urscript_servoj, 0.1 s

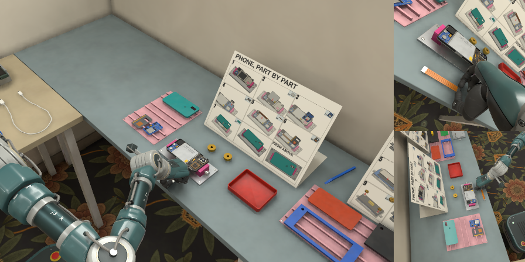R joints 9 79 -25 121 45 -56 52, 463 -325 818, 0 1 -100, 100 -9 0, 2, tips 17 34 106, 18 58 108, 6 45 63, -10 43 56, -22 42 50. Torso joints 630. Base. Camera -52 -857 1798, 54 46 -71, 65 -76 0
servoj([0.1509, 1.3867, -0.4298, 2.1195, 0.7771, -0.9755, 0.9024])
rq_move(250)
set_thumb([0.017, 0.034, 0.106])
set_index([0.018, 0.058, 0.108])
set_middle([0.006, 0.045, 0.063])
set_ring([-0.010, 0.043, 0.056])
set_little([-0.022, 0.042, 0.050])
set_torso([0.630])
set_base([0.000, 0.000, 0.0000])

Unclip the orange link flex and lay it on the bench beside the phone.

rq_move(255)
set_thumb([0.016, 0.034, 0.106])
set_index([0.018, 0.057, 0.108])
set_middle([0.006, 0.045, 0.062])
set_base([0.000, 0.000, -0.0001])
